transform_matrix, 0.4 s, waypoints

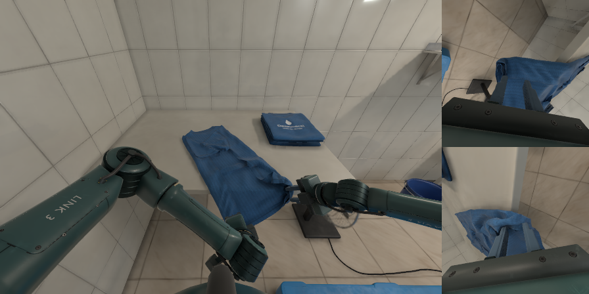R 482 -259 824, 59 29 -76, -68 -33 -65, 30. L 379 -48 790, 66 2 -75, 70 32 63, 33. Base. Head 0 36. Camera 117 0 1303, 81 0 -59, 0 -100 0
right matrix: 0.436 -0.682 0.587 0.482 -0.900 -0.328 0.287 -0.259 -0.003 -0.653 -0.757 0.824; gripper: 0.030
left matrix: -0.254 0.705 0.663 0.379 0.947 0.320 0.022 -0.048 -0.197 0.633 -0.749 0.790; gripper: 0.033
base: 0.000 0.000 0.000
head: 0.001 0.629

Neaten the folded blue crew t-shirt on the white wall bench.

right matrix: 0.435 -0.684 0.585 0.459 -0.900 -0.328 0.286 -0.271 -0.004 -0.651 -0.759 0.866; gripper: 0.051
left matrix: -0.254 0.706 0.661 0.351 0.947 0.320 0.022 -0.049 -0.196 0.631 -0.750 0.831; gripper: 0.052
head: 0.003 0.629
